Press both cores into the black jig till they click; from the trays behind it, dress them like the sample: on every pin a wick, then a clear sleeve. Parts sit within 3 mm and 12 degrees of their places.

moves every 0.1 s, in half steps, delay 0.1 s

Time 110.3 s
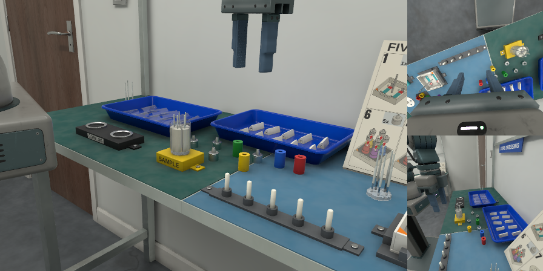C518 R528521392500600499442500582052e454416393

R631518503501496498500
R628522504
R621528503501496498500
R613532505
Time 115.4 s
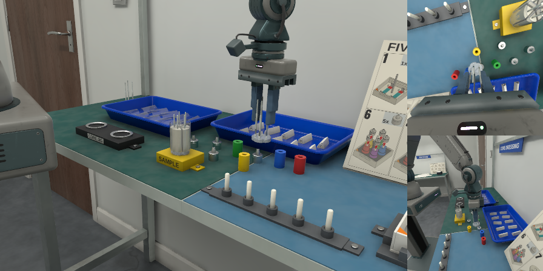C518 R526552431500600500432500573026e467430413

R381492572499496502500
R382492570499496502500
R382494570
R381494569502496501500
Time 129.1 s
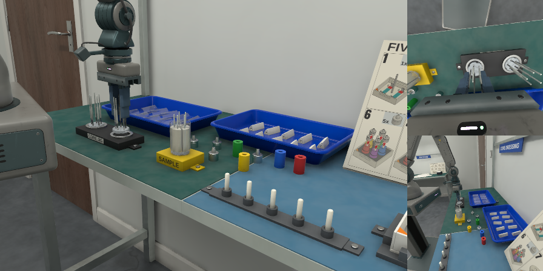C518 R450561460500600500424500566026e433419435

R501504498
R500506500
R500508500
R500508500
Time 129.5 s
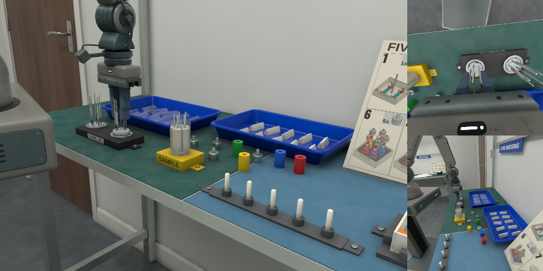C518 R450562460500600500424500566026e434420436

R500506500
R500504500
hold
hold
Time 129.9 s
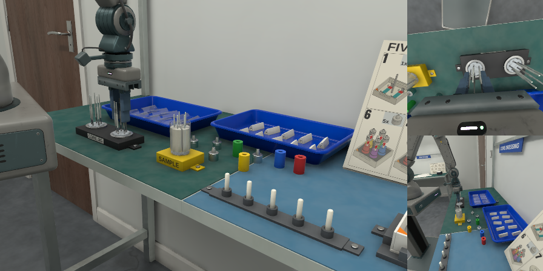C518 R451563460500600500424500566026e434421437

R500506500
R500512500
R500518500
R500524500
R500528500
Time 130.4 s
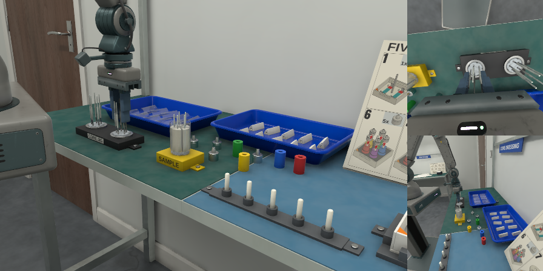C518 R451563460500600500425500566026e435421438

R500528500
hold
hold
R500516500
R498506499
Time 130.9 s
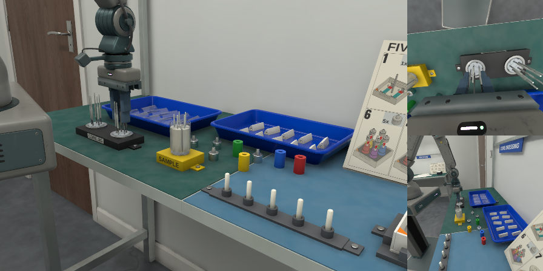C518 R451563460500600500425500566026e434421438

R498500499
R498496499
R500494500
hold
hold
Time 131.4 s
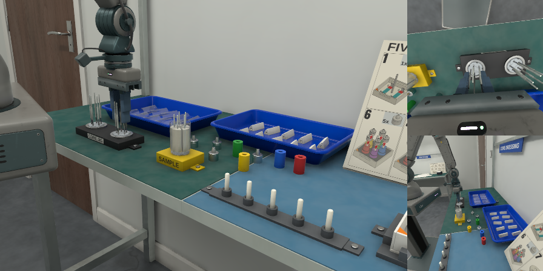C518 R451563460500600500425500566026e434421437

R500494500499500502520
hold
hold
hold
R500494500
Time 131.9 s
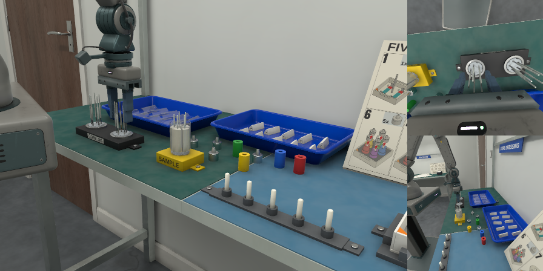C518 R451562460499600500424500566046e434420437

R498480499
R498456499
R500432500
R507422500504510501500
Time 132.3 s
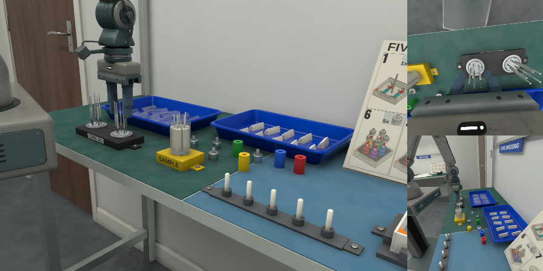C518 R450556460499600500425500566046e429415430

R519432501510528503500
R538450503515552506500
R561466507522572511500
R579478510525586516484
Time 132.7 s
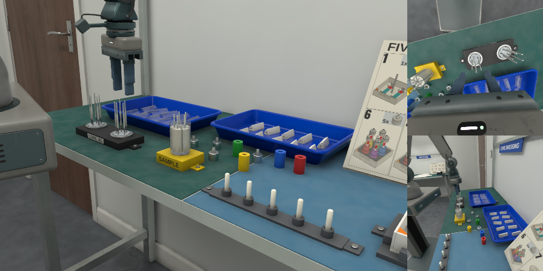C518 R456543461498600509444492582046e428410419

R590488508528592520500
R595496509525594523500
R599502510524594525500e559520491
R601506511524594525500
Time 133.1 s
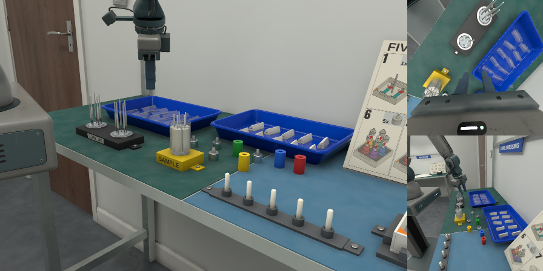C518 R474541462496596529508471595030e439413414

R602510512524594528500
R603514511524594528500
R603518511524594528500
R602522512526592529500
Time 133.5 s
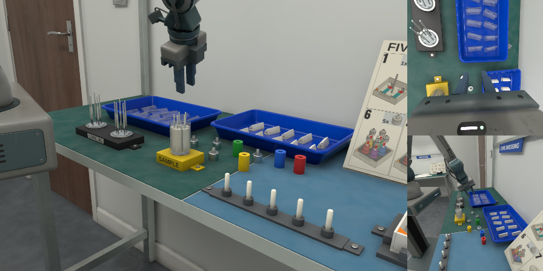C518 R495543464504589545570465562030e453419413

R603526511526592529500
R603532511527592527500
R598536511528590526500
R589542510531582522500e553552511
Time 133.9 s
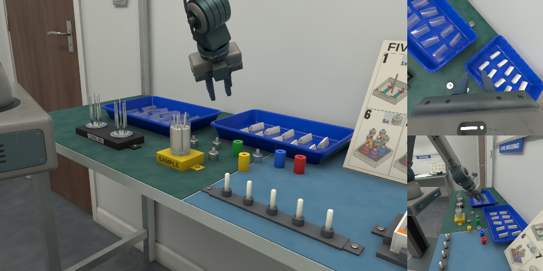C518 R517549466520582554597476499030e466428411

R579548507530574519500
R563552509527564514500
R544552507522550511500
R526546504517534507500
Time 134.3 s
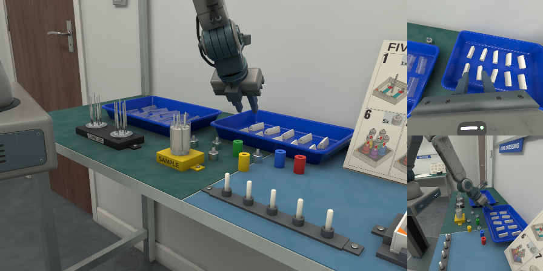C518 R532559467538574555586494449030e474439417

R512536504509518504500
R503522502
R499510502500502500500
hold
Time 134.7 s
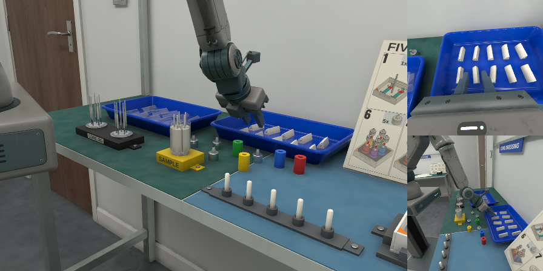C518 R535566468543572555579500439030e476444420

hold
hold
hold
R498510499500498500500
R498524499500496500500
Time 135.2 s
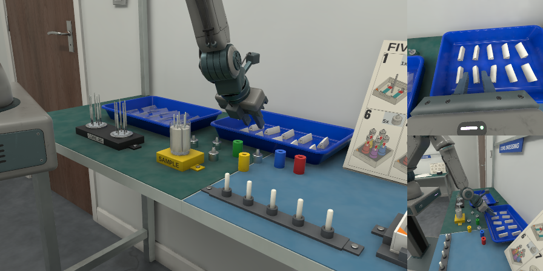C518 R534567468542572555579500439030e476444421

R501536498500496500500
R503538500500498500492
R500532500
R497524500
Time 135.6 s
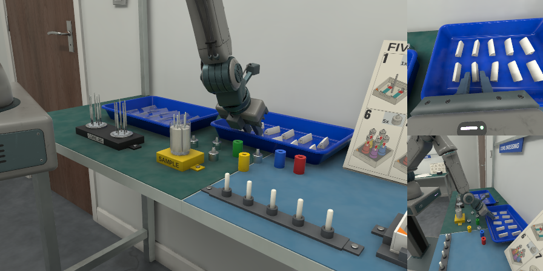C518 R535574468542572556580500440022e480450422

R500514500
R501508498
hold
hold
R501500498500500500488
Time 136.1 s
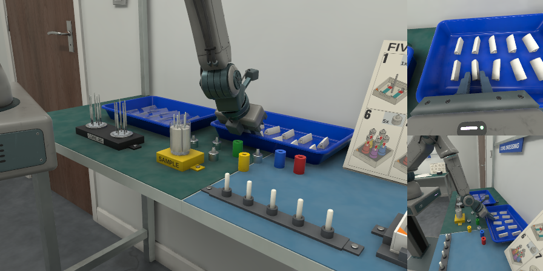C518 R534575468542572556580500440022e480451423

R501498498
hold
R500498500
hold
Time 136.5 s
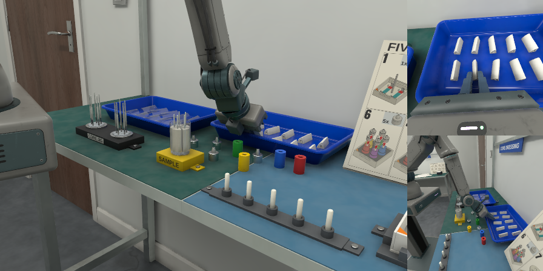C518 R535575468542572556580500440011e480451423

hold
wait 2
R500492500
R500484500
R494466501496500502500
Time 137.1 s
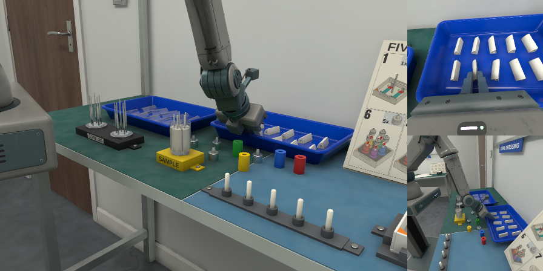C518 R535574468542572556580500440011e479450422

R486448502492498504500
R469428509485496504500
R449418512478494506500
R421416517467492508500
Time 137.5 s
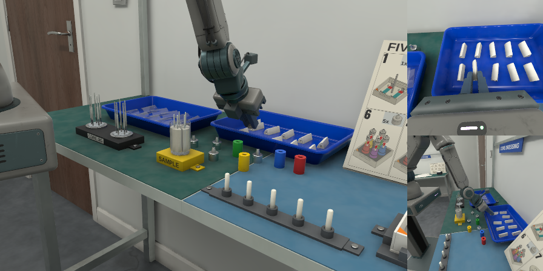C518 R530562469539577551581498441011e470437420

R402418516460490508500
R388428515453486508500
R381440510446482506500e443448476
R376452504443476503500e443460501
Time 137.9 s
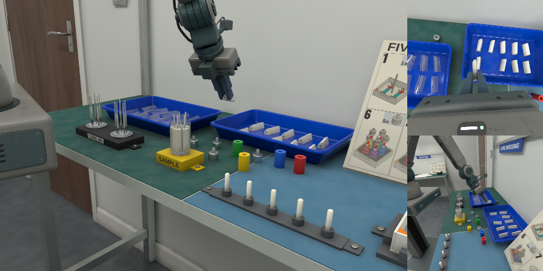C518 R510546472532590529586486450011e456422415

R370458502440470504500e444470519
R369466494436466503500
R370470485433462504500
R370476478432456505500
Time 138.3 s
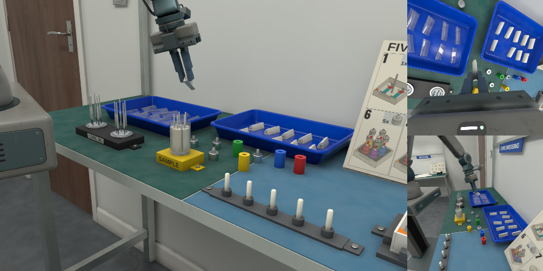C518 R485538472528596495594472479011e445417421

R374482473429452506500
R383490467430448508500
R396496467433450511500
R415502468439454513500
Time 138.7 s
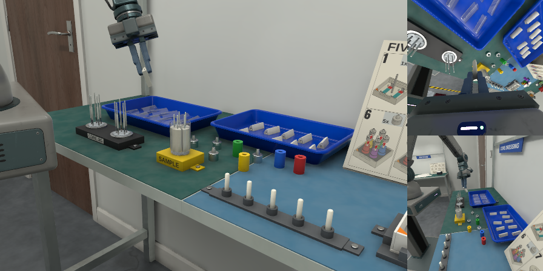C518 R460534467532586460594477524011e440420432

R434506472449460512500
R455512480460470511500
R471514486471480509500
R486514492484488505500
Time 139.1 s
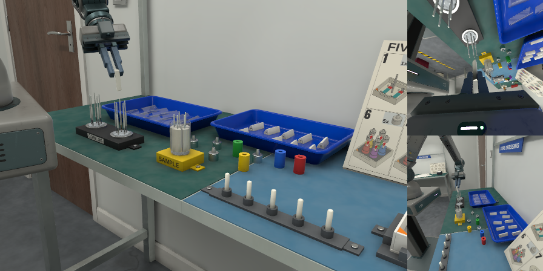C518 R448536462538572442585497552011e440427442

R495510496492494504500
R498506499
hold
hold
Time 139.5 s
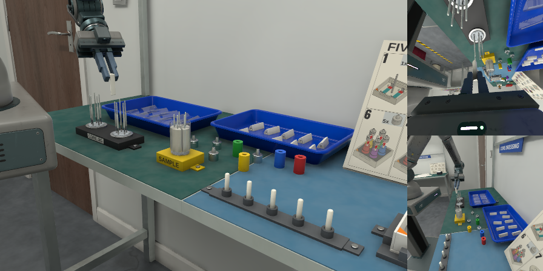C518 R446538461539570440583502556011e441428444

hold
hold
R501506498498502499500
R502510497500504497500
R504516498
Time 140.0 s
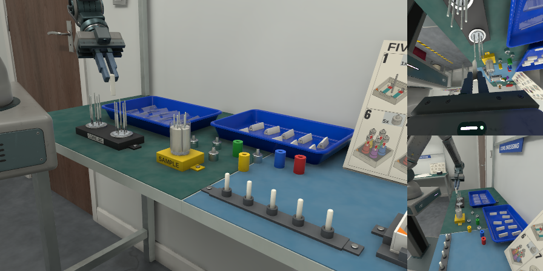C518 R447539461538569439584502555011e441429445

R503516500500502500500
R500516500
R500514500
R500514500
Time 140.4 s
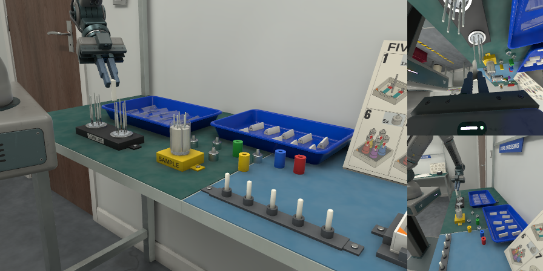C518 R447542461538569439584502554011e442431447

R500518500
R500524500
R500528500
R500522500
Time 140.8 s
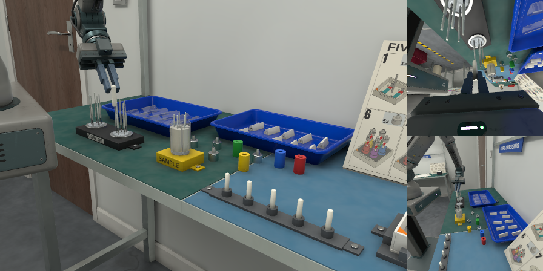C518 R447546461538569439584502554011e443434449

R500514500
R500506500
hold
hold
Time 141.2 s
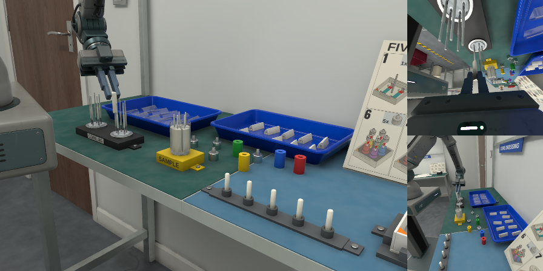C518 R447549461538569439584502554011e444436450

R500500497500500500503
hold
R500500500500500500503
hold
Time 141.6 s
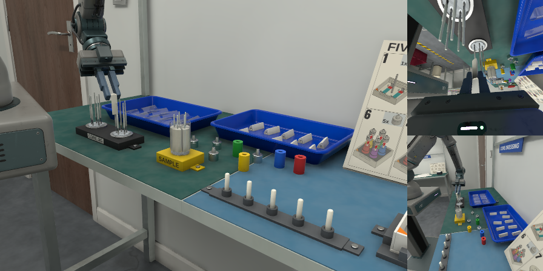C518 R447549461538569439584501554017e444436450

R500500500500500500506
hold
R500496500
R500486500
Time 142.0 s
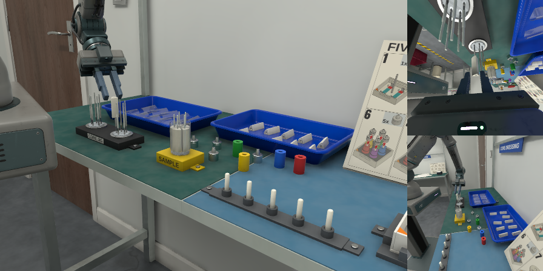C518 R447548461538569439584501554023e444436450

R503476500502502501500
R509468501507506500500
R519468504517514500500
R540474509532524501500
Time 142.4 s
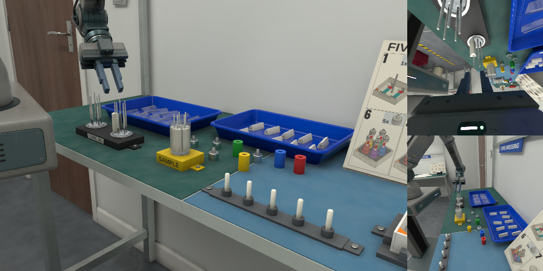C518 R449543461535573441587499550023e443430445

R565484512543534502507
R595490519552546503500
R614496526556552504500
R627500530558556502500
